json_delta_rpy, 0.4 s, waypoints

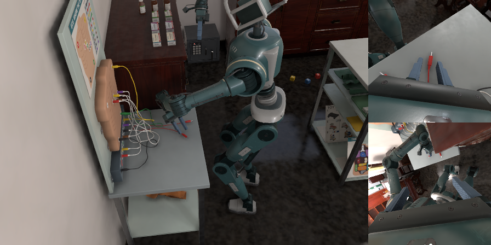R 324 -88 1177, -5 60 -80, 17 -79 -59, 110. L 356 215 775, -58 36 -73, 53 85 0, 35. Base. Camera -22 1460 2028, 21 -71 -68, -97 -24 -4

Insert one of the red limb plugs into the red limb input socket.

{"right": {"position": {"x": 0.0, "y": 0.2, "z": 0.3}}, "left": {"position": {"x": -7.7, "y": 8.7, "z": -10.1}, "rotation": {"roll": -0.1, "pitch": 0.0, "yaw": -0.1}, "grip": 0.16}}
